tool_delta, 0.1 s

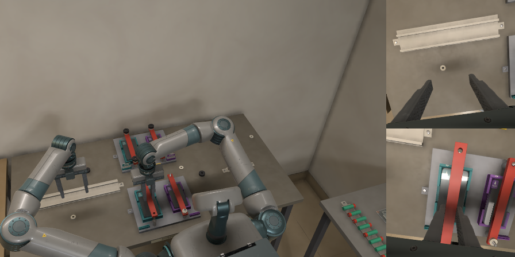R -130 1281 1032, 1 100 0, 94 -1 34, 23. L -427 1212 989, 0 100 0, 94 0 33, 83. Base. Camera 1379, 3 65 76, 100 -5 0

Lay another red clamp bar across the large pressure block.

R500499506500500500477 L500500500 B500500500
